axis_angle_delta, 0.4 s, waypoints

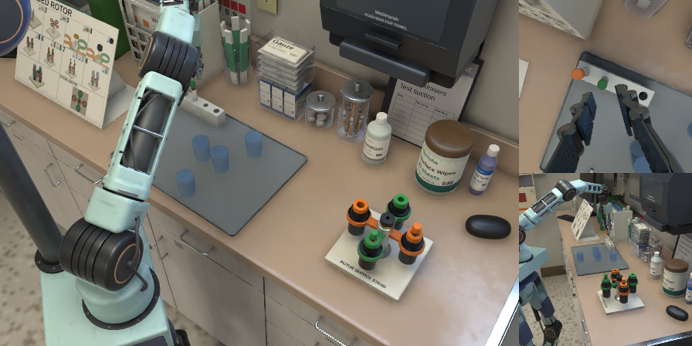R 329 622 166, 5 16 -99, 94 -34 -1, 30. Base. Camera 145 -570 1077, 20 63 -75, 94 -33 -3

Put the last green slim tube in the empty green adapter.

position: 0.1 1.3 -4.7; rotation: 0.91 -0.15 0.38 0.7
base: 0.0 0.0 0.0
